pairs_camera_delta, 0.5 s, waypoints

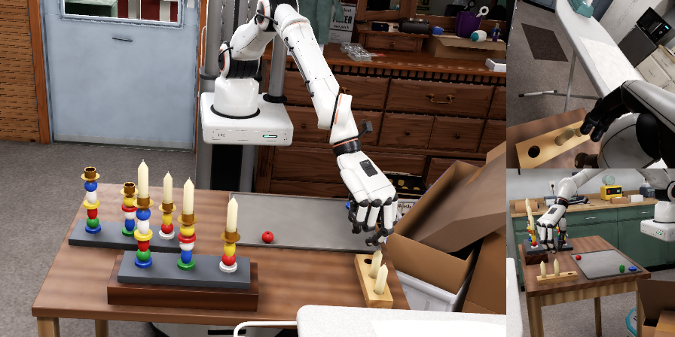R 264 148 1377, -9 89 44, 64 39 -66, 29, tips 21 41 177, 34 92 178, 8 92 178, -14 57 94, -30 56 84. Camera 874, 8 -89 -45

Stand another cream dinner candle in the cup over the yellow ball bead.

position x=+37 y=+20 z=+0 rotation rx=+0.6 ry=-5.6 rz=-4.0 grip=-1 thumb thumb_x=+0 thumb_y=+0 thumb_z=+0 index index_x=+0 index_y=-1 index_z=+0 ring ring_x=+0 ring_y=+0 ring_z=+0 little little_x=+0 little_y=+0 little_z=+0
